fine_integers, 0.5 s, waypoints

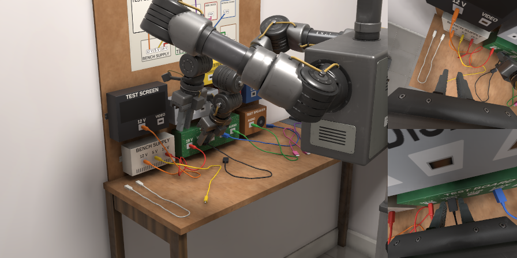R 631 -66 71, 56 -11 -82, -18 -98 0, 29. L 535 158 212, 27 -1 -96, -3 -100 0, 21. Base. Camera -486 1358 780, 59 -73 -35, -78 -63 -2
63125,-6597,7068,29343,-2721,9160,2862,53508,15801,21233,31093,-401,4290,2070,0,0,0

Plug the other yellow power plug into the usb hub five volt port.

57641,-10846,12895,29792,-2457,8258,2867,50966,15758,18605,30667,8841,5609,2070,26,0,1
